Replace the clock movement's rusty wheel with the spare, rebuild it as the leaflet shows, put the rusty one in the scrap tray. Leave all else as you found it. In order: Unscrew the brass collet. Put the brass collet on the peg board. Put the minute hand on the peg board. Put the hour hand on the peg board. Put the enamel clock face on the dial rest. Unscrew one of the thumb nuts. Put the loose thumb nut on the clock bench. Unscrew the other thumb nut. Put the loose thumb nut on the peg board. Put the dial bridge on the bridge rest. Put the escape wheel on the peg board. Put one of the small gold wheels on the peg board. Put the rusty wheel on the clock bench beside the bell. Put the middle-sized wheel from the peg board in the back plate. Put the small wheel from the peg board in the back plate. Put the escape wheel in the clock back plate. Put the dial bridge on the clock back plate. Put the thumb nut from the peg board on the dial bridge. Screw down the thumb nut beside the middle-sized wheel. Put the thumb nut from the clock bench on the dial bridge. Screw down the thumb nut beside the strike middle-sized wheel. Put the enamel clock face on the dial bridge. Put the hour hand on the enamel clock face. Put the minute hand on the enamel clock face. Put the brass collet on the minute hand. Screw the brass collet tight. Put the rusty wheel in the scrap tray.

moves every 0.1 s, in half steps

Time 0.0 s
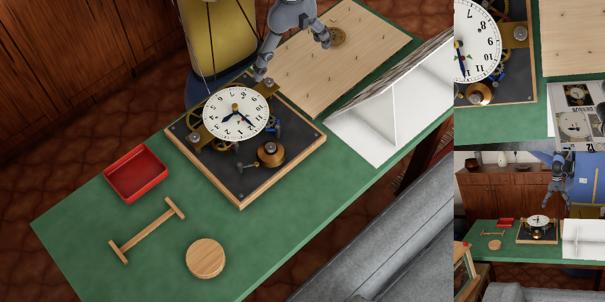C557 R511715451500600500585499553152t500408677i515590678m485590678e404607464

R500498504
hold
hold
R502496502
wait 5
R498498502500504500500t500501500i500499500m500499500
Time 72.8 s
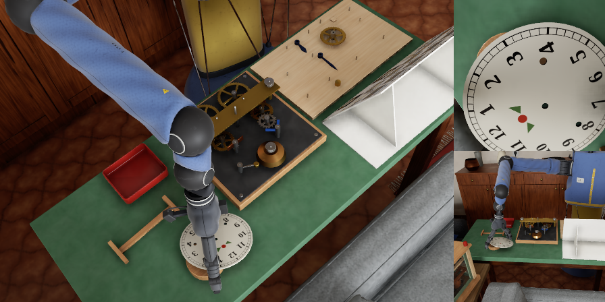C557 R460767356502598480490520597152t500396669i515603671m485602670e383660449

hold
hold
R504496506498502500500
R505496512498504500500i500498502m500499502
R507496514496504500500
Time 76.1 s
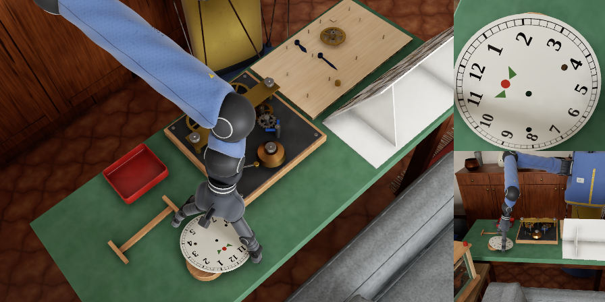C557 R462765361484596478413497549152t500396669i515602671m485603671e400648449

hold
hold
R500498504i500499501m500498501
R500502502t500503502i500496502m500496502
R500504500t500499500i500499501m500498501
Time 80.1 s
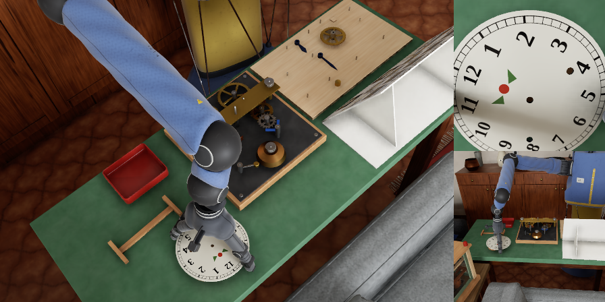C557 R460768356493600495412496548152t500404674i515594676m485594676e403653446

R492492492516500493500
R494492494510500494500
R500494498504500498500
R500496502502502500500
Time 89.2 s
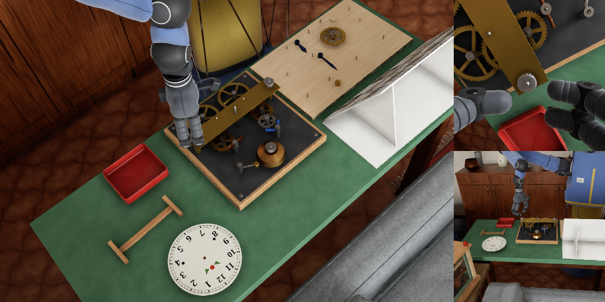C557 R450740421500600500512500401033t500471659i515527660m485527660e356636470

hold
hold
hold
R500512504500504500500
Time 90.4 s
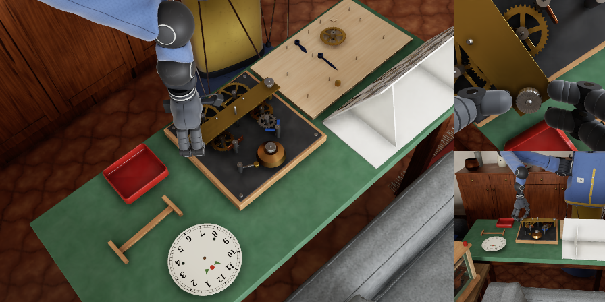C557 R450752421500600500502500400033t500471659i515527660m485527660e356640468

hold
hold
hold
R502496502500498500500t500504500i500495500m500495500
R502496504500496500500
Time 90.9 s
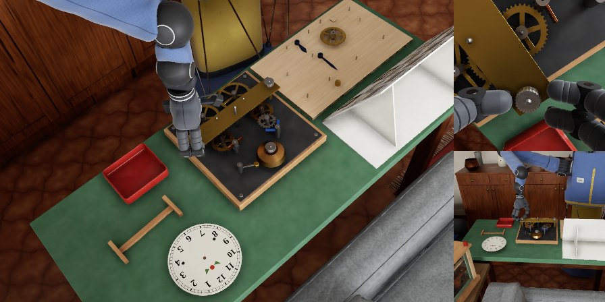C557 R450752421500600500502500400032t500472659i515526660m485526660e356641468

R502496504500494500500t500504500i500495500m500495500
R502496502500494500500t500503500i500495500m500495500
R502498502500496500500t500503500i500495500m500495500
R502498502500496500500t500498500i500495500m500495500
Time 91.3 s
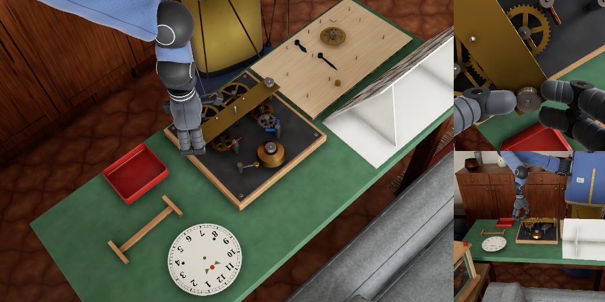C557 R450752421500600500506500400021t500476659i515519660m485520660e356641468

R500496502500494500500i500495500m500495500
R500496502500494500500i500495500m500495500
R502498502500494500500i500495500m500495500
R502498502500488500500i500500499m500495500
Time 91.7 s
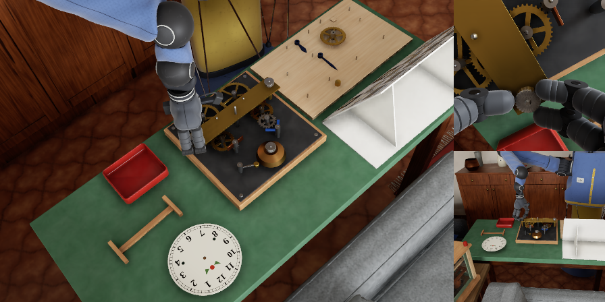C557 R450752421500600500511500401019t500473659i515515660m485514660e356641468

R500496504500458500500t500504499i500499499m500499499e500496502
R500496504500426500500t500506498i500498498m500499498
R502496504500412500500t500508497i500496498m500498498e504490502
R502498504500408500500i500495498m500497498
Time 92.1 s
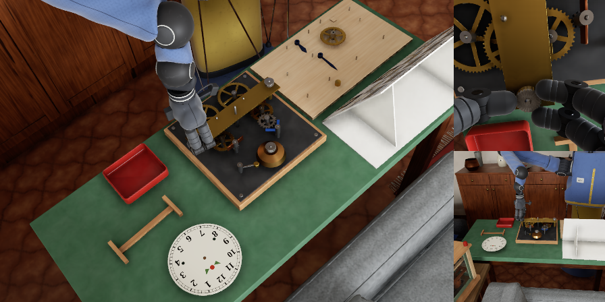C557 R450752421500600501556501417015t500477658i515515660m485513660e357638468

R502496504500408500500t500506498i500494498m500495498e504490502
R500496502500408500500i500493498
R500496502498408500500e506490502
R500498502498406500500
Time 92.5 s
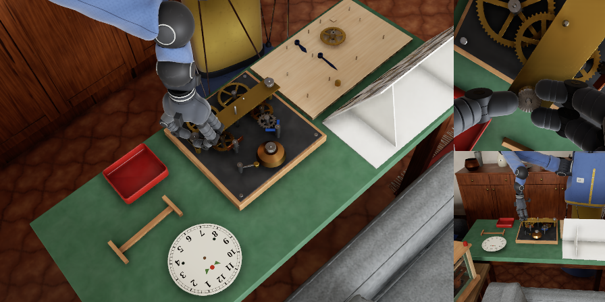C557 R450752421500600500596500473014t500478658i515515660m485513660e358635469

R500498504500404500500e506488502
R500496502500404500500
R500498502500404500500e506486504
R500498502500404500500
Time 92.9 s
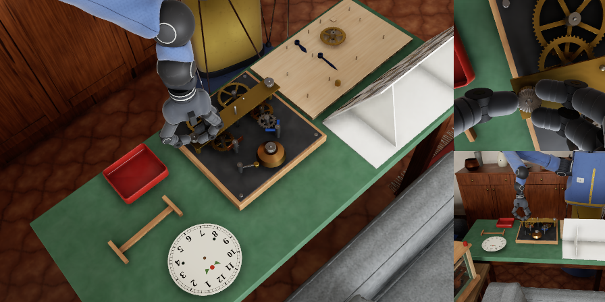C557 R450752421500600500589500546014t500478658i515515661m485513660e359632470

R498498502500404500500e504488504
R498498502500404500500
R498498502500404500500e506488504
R498498500500404500500
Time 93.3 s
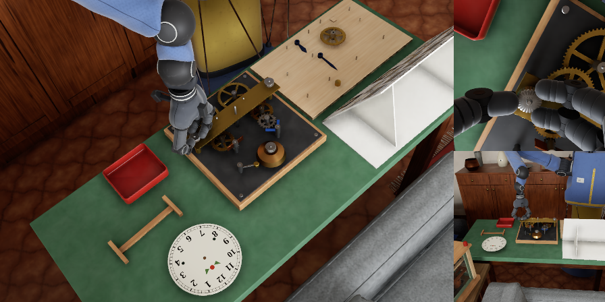C557 R450752422500600500543500590013t500478658i515515661m485513660e361628471

R498498500500406500500e504488504
R498498500500406498500
R498498500500404498500e506486504
R498498500500404500500
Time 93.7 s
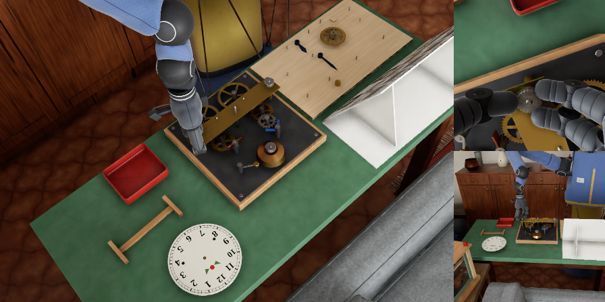C557 R450752422500600500463500593013t500478658i515515661m485513660e362624472

R498498500500404500500
R498498500500404500500i500493496e508486506
R498498498500406500500
R500498498500408500500
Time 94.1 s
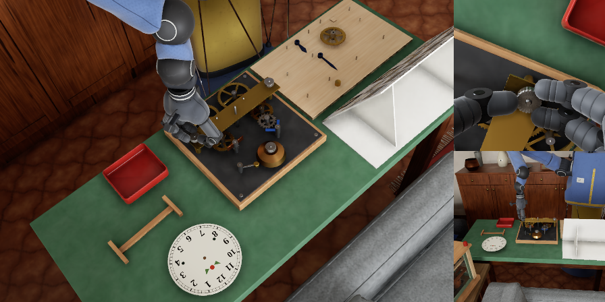C557 R450752422500600500410500543013t500478658i515514660m485513660e365620474

R500498498500408498500
R500498498500408498500e496502500
R500498500500408500500e498508496
R500498500500408500500
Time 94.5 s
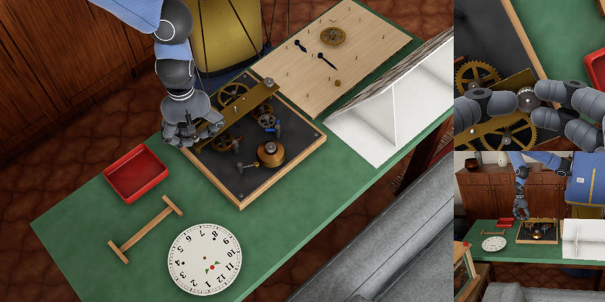C557 R450752422500600500403500474013t500477658i515514660m485512660e365619474

R502498500500408500500e500506496
R502496500500408500500
R502498500500408500500e500506494
R502498500500430500500
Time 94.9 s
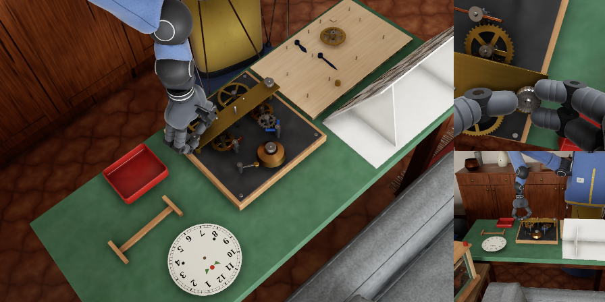C557 R450752421500600500444500417013t500477658i515514660m485512660e365619475

R502498500500468500500
hold
hold
Rt500504499i500495498m500498499e494518492
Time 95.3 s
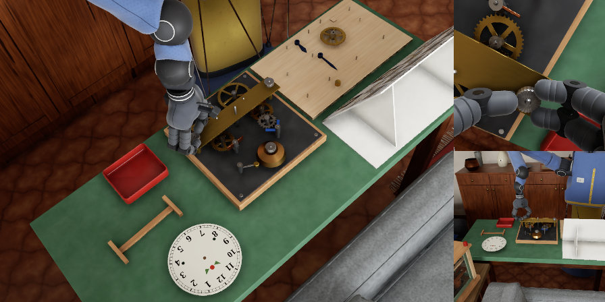C557 R450752421501600500457500410013t500477658i515514660m485512660e365619475

R502498502500506500500t500501500i500498500m500499500e488526489
R504498502500510500500t500499500i500501500m500501500e488528489
R504496502500516502500t500498500i500502500m500502500e487534485
R504498502500548502500t500497500i500503500m500503500
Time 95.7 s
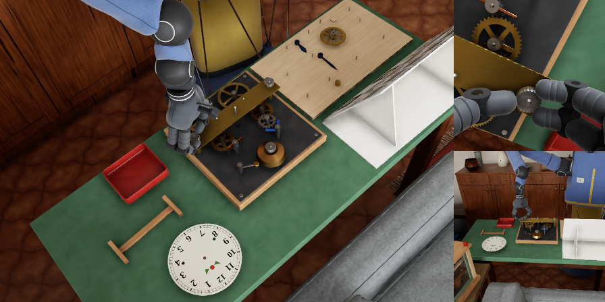C557 R450752421500600500451500413017t500476659i515515660m485514660e363624473

R504498502500582500500t500496500i500504500m500504500
R502496502500594500500t500495500i500509500m500510500
R500498502500596500500t500499500i500507500m500510499
R502498502498596502500t500502500m500509499
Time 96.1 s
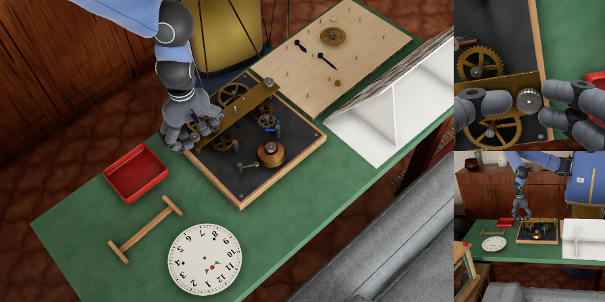C557 R450752421501600501407501463029t500471659i515522660m485522660e359630471

R502498502498596502500m500503500e494518494
R502496504500596500500m500499501
R502496504500596500500e494518494
R500498502500596500500m500498500
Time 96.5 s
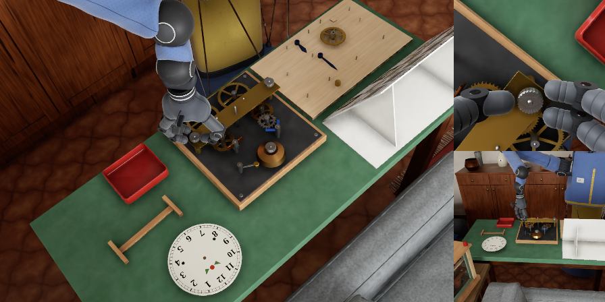C557 R450752421500600500404500527028t500474659i515524660m485525660e358633470

R502498502500594500500e494518494
R500498502500594500500
R502496502498596500500e498516494
R502496504500596502500
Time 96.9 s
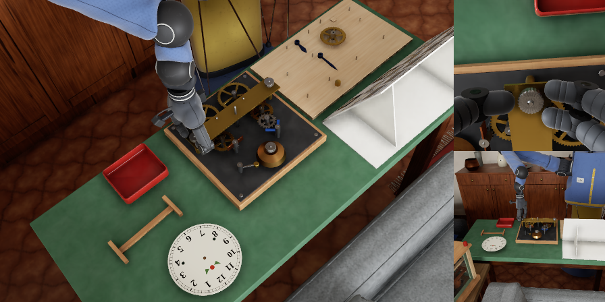C557 R450752421500600500455501589027t500474659i515524660m485524660e357637469

R502496504500594500500
R502498502500592500500e494516496
R500498502500592500500
R502496502500594500500e496514496
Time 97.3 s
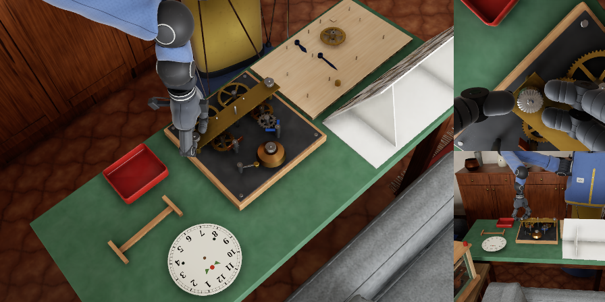C557 R450752421500600500525500597027t500474659i515524660m485524660e356640468

R500498504500596500500
R502498504500594502500
R502496502500594502500e500512494
R502496502500596500500
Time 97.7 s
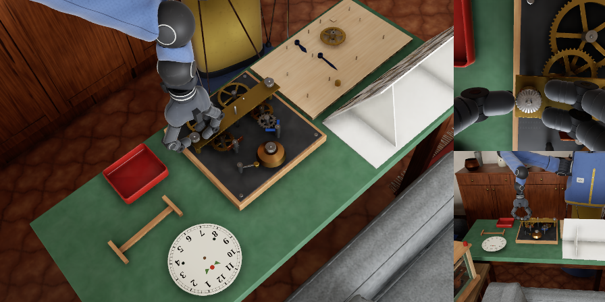C557 R450752421500600500583500555027t500474659i515524660m485524660e356642467

R502496502500596500500e494512498
R500498502500596500500
R502498502500594500500
R502498504500594500500e498514496
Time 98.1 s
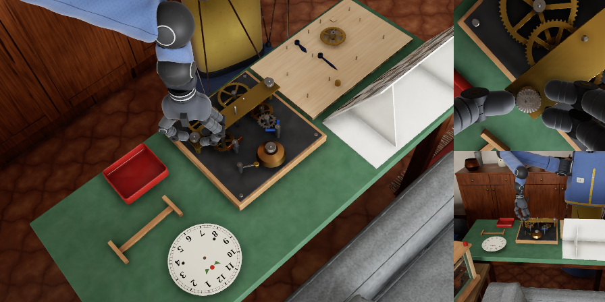C557 R450752421500600500599500485027t500474659i515524660m485524660e355645466

R500496504500592500500
R500496502500592500500e496512498
R500498502500592500500
R502496502498590502500
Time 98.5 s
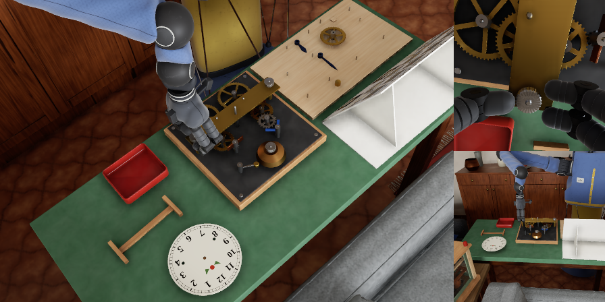C557 R450752421500600501565500424027t500474659i515524660m485524660e354647466

R502496502500590502500e498512496
R502498504500588500500
R502498504500560500500
R502498502500524500500
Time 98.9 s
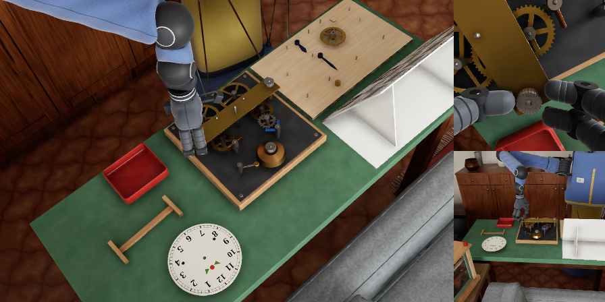C557 R450752421500600501510501401027t500474659i515524660m485524660e354649465

R502496502
hold
Rt500502500i500497500m500498500e498496502
R502496502500496500500t500505500i500495500m500495500
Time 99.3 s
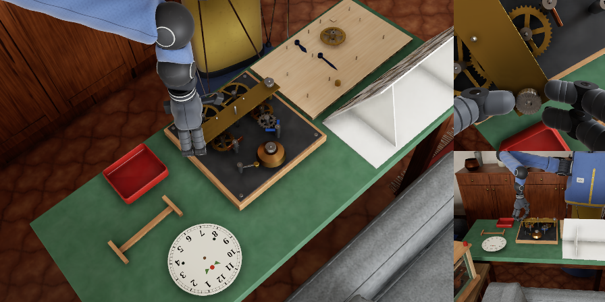C557 R450752421500600501508501400027t500474659i515524660m485524660e354649465

R502496502i500495500e502488504
R500498502498496500500t500499500i500495500m500495500e502484506
R500496502498494500500i500495500m500495500e502482506
R502496502500494500500i500495500m500495500
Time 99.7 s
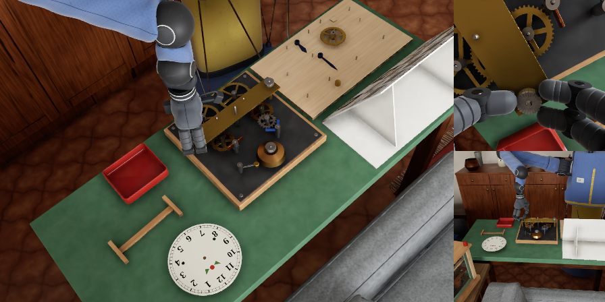C557 R450752421500600500512500401020t500475659i515518660m485518660e355645467

R500498502500494500500i500495500m500495500
R500498502500494500500i500495500m500500499
R500496504500492500500i500495500m500501500
R502496504500464500500t500504499i500499499m500499499
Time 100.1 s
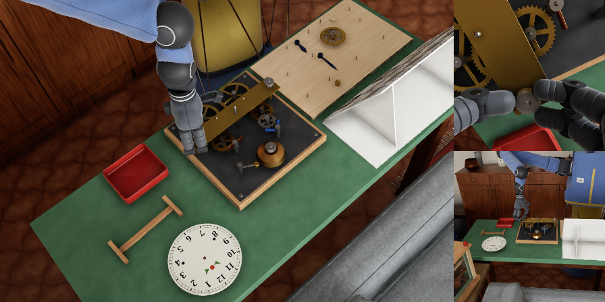C557 R450752421500600500516500401018t500474659i515514661m485516660e355644467

R500498504500428500500t500506498i500498498m500496499e502492502
R500498502500410500500t500507497i500497497m500494498
R500496502500406500500i500496497
R500496502500404500500t500507497i500495497m500495498e502494502
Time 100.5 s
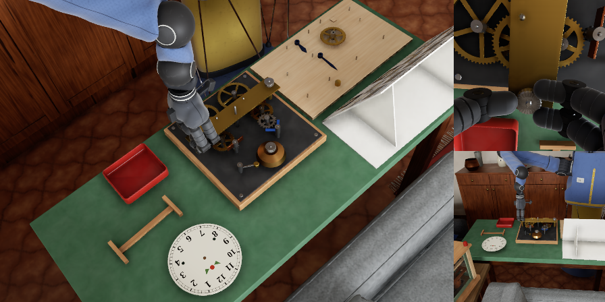C557 R450752422500600500565500424015t500477658i515513660m485515660e355643467

R500496500500404500500t500506498i500495498
R500496500500404500500e504490502
R502496500500406500500
R502496500500406500500e504488502
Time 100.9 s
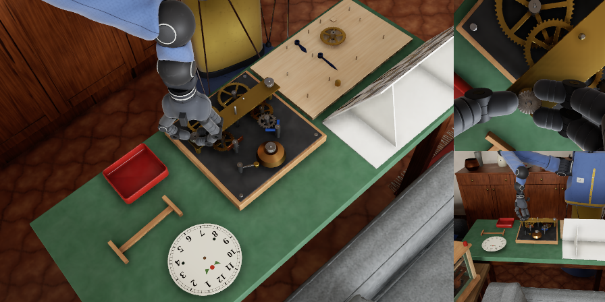C557 R450752422499600500600501496014t500477658i515513660m485515660e356640468

R502496500500404500500
R502496500500404500500
R502498500500408500500
R502496500500412500500
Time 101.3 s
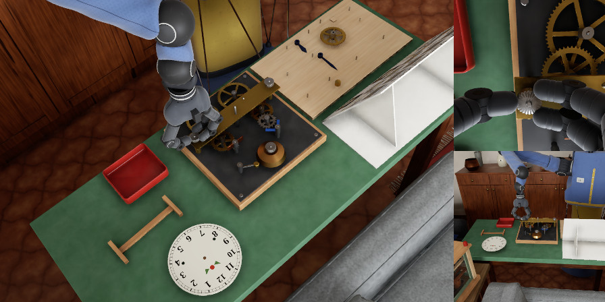C557 R450752422500600500582501557014t500477658i515513660m485515660e357638468

R502496500500410500500
R502496500500408500500e502494502
R502496500500406500500
R504496500500404500500e506490502
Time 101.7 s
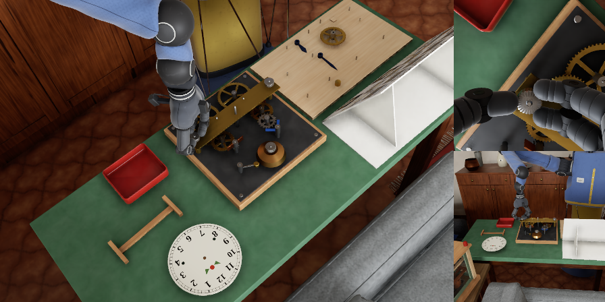C557 R450752422500600499526501597014t500478658i515513660m485515660e357636469

R504498500500404500500
R504496500500406500500e506488502
R502496500500406500500
R502498502500404500500e508486502
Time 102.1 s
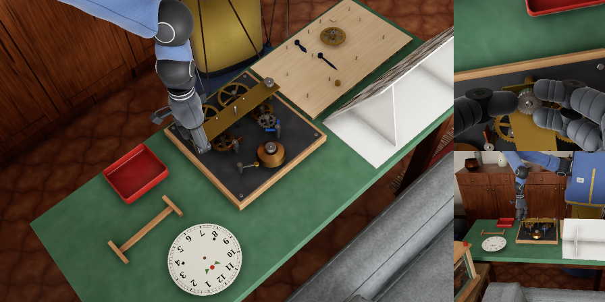C557 R450752421500600500447500585014t500478658i515513660m485515660e358633470

R504498502500404500500
R504496502500406500500
R502496502500406500500e508488504
R502498502500404500500
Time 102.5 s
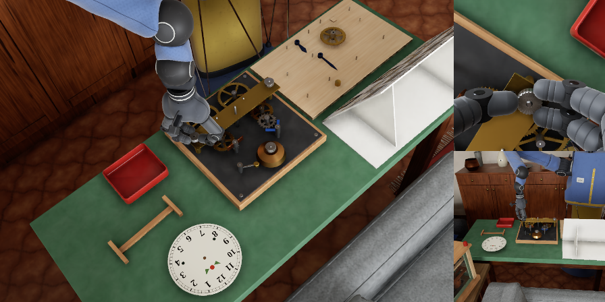C557 R450752421500600500404500527014t500478658i515513660m485515660e360629471

R502496502500404500500e510486502
R502496502500406500500m500494497
R502498502500406500500e510486502
R500498502500404500500
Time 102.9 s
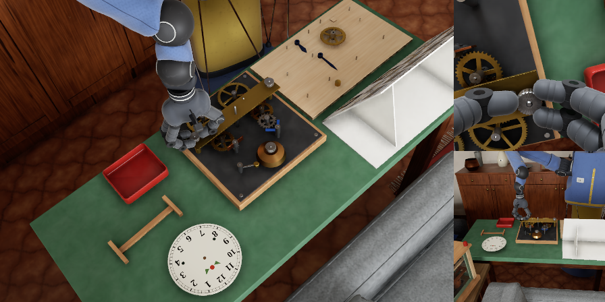C557 R450752421500600500410500456014t500478658i515513660m485515660e362625472

R502496502500404500500e510484504
R500498502500408500500
R500498502500438500500
R500498502500476500500
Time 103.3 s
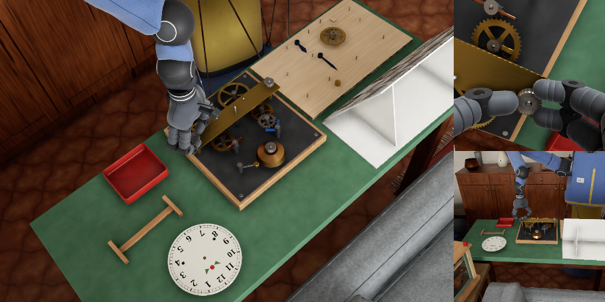C557 R450752421500600500454500411014t500477658i515513660m485515660e364622473

Rt500505498i500497499
hold
Rm500495498
R500498504500502500500t500502499i500499499m500498499
R500496504500506500500t500499500i500501500m500501500e490516494
R500496504500508500500t500498500i500502500m500502500e486526491
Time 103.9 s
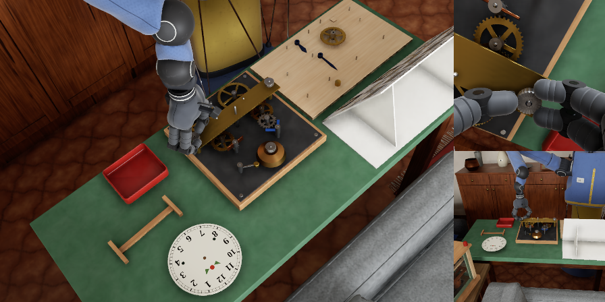C557 R450752421500600501454500411015t500477658i515514661m485515660e364623473

R502498504500512500500t500497500i500503500m500503500e484530489
R502498504498540500500t500496500i500504500m500504500e475554483
R502496502498574500500t500495500i500510500m500508500
R500498502500592500500t500499500i500511499m500508500
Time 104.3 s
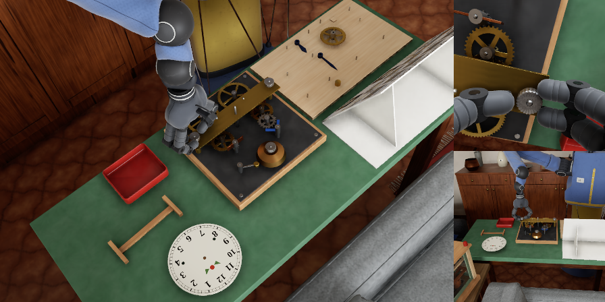C557 R450752422500600500435500424022t500473658i515517661m485519660e359631471

R502496502500596500500t500501500i500507499m500505500
R502498504500596500500t500503500i500502500m500501500e494520494
R502498504500596500500i500499500
R502496502500596500500
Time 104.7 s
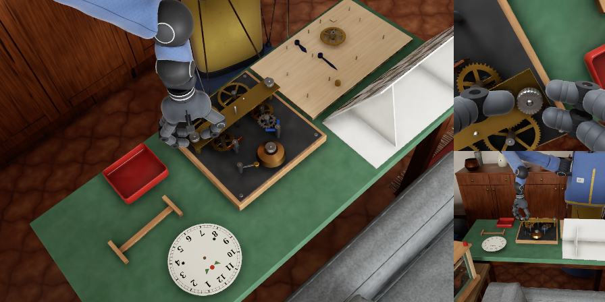C557 R450752422501600500401501487029t500474658i515525660m485525660e357635469

R502496502500594500500e496516494
R500498502500594502500
R502498502500592502500
R502498502500590500500e496510498
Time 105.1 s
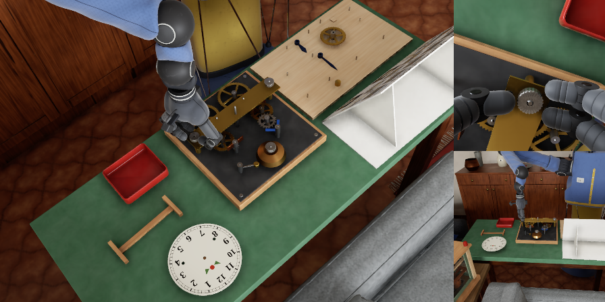C557 R450752421500600500423500564027t500475658i515524660m485524660e356639468

R500496504500588500500e500496502
R502496504498590500500
R502496502498592500500e498512496
R500498502500594500500
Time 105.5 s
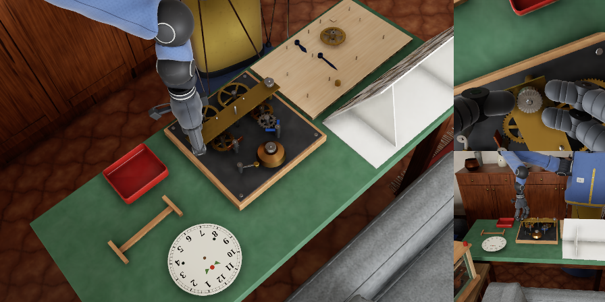C557 R450752422500600499482501598027t500475658i515524660m485524660e356639468

R502496502500594500500
R502498502500594500500e500514494
R502498502500596500500
R502496504500594500500
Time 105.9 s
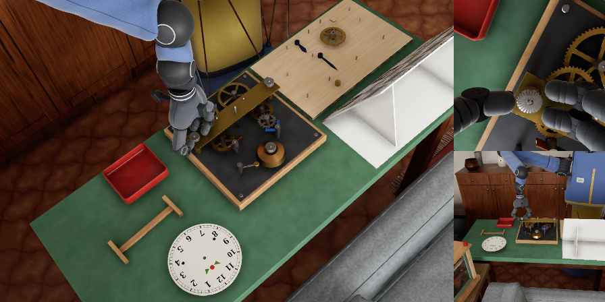C557 R450752421500600500553500585027t500475658i515524660m485524660e355642467

R500496504500592500500e498512496
R500498502500592500500
R502496502500594500500
R502498502500596500500e500514496
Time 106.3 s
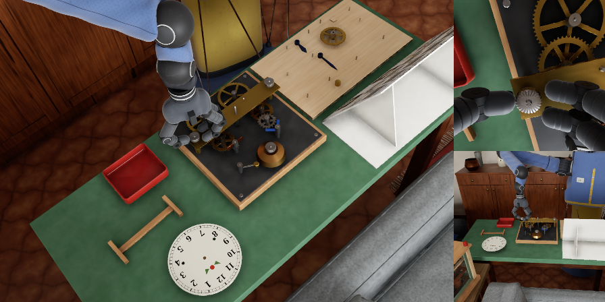C557 R450752421500600500596500529027t500475658i515524660m485524660e355644467

R502498502500596500500
R502496504500594500500e498512496
R500496504500592500500
R502496504500592500500
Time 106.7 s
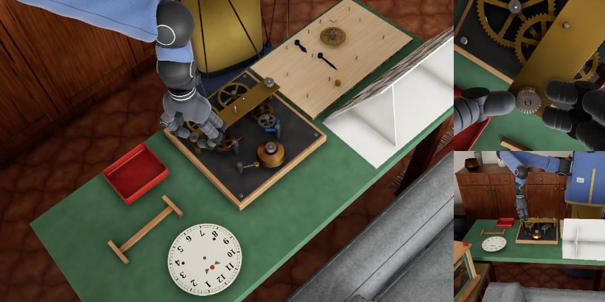C557 R450752421500600500591500458027t500474658i515524660m485524660e354646466

R502498502500592500500e498510498
R500498502500590500500
R502496504500590500500
R502498504500592500500e498514496
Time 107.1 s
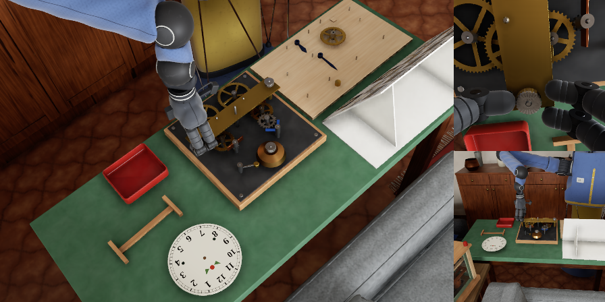C557 R450752422500600500542500409027t500474658i515524660m485524660e354649466

R502498502500578500500
R502496502500540500500
hold
hold
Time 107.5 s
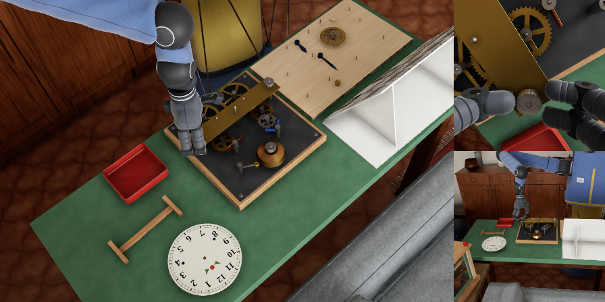C557 R450752422500600501507500400027t500474658i515524660m485524660e353650465

Rt500502500i500498500m500497500e502494502
R500496502500496500500t500504500i500495500m500495500e504486504
R500496502500494500500t500504500m500495500e504484504
R500496502500494500500t500499500i500495500m500495500e506486502
